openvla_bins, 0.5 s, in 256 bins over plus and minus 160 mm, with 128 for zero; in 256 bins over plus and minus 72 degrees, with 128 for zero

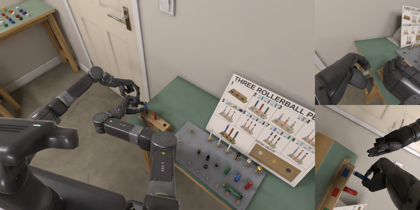R -66 5 993, 97 1 23, -14 -79 60, 3, tips 16 33 124, 16 57 125, 7 45 64, -10 43 56, -22 42 51. L -123 -37 1057, 47 85 26, -76 53 -37, 30, tips 15 -25 124, 23 -69 125, 6 -69 125, -10 -40 66, -21 -39 60. Base. Camera 868, -5 -61 -79

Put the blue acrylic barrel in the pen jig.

128 128 128 131 128 128 0 128 127 129 128 129 129 128 128 130 128 127 131 129 127 130 128 128 128 128 128 128 80 128 128 128 128 128 128 128 128 128 128 128 128 128 128 128 128 128 128
